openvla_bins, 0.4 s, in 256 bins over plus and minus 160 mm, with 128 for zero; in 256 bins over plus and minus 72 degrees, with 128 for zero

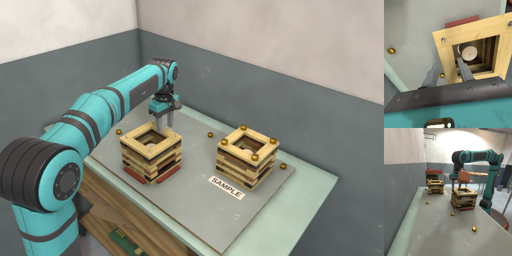R -101 -4 1108, -2 82 57, -65 42 -64, 45. Base. Camera 789, 2 -82 -57

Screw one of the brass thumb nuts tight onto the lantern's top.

113 92 145 129 108 114 90 128 128 128
